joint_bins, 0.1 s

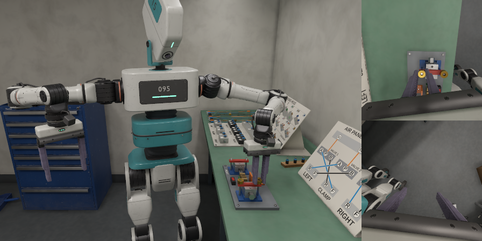R joints 94 83 -85 123 -84 98 15, 345 -369 209, 0 0 -100, 44 -90 0, 100. L joints 52 70 -60 118 -103 90 -140, 380 328 88, 0 0 -100, -9 -100 0, 24. Torso joints 393. Base. Camera 1150 -167 602, -93 22 -29, 23 97 -2

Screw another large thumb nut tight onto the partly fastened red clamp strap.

128 128 128 128 128 128 128 200 128 128 128 128 128 128 128 77 128 128 128 128
